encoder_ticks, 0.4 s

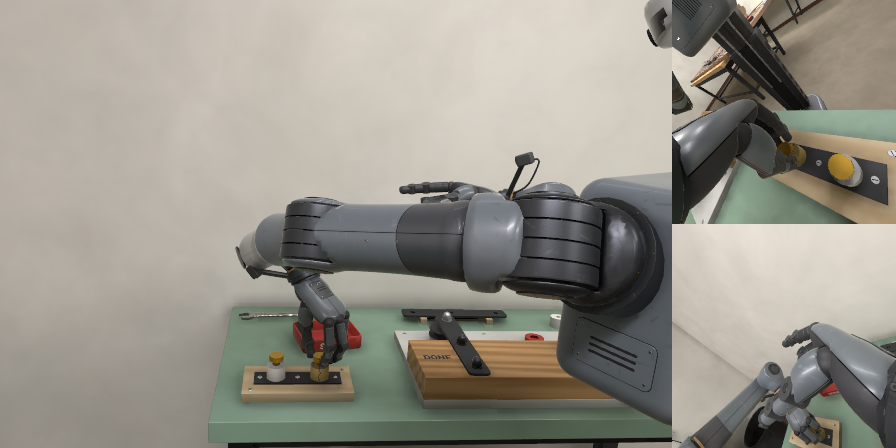R joints 24 27 -48 138 -13 -62 129, 483 66 357, 37 92 -16, 93 -37 0, 71, tips 17 -13 122, 29 105 124, 6 44 75, -13 40 67. L joints 73 44 -90 48 -59 100 31, 555 208 70, 1 -1 -100, 96 29 1, 22, tips 17 -27 124, 25 -65 125, 6 -65 125, -13 -40 67. Torso joints 698. Base. Camera -294 729 571, 82 -52 -25, -53 -85 5
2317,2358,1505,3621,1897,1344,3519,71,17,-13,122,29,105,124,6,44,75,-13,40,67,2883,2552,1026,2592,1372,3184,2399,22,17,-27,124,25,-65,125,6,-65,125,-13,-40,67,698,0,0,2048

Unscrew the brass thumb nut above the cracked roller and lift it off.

2316,2359,1505,3623,1895,1343,3519,71,17,-13,122,29,105,123,6,43,75,-13,40,67,2883,2556,1027,2599,1372,3182,2402,0,25,-80,90,23,-37,111,6,-39,109,-13,-40,62,698,0,0,2048
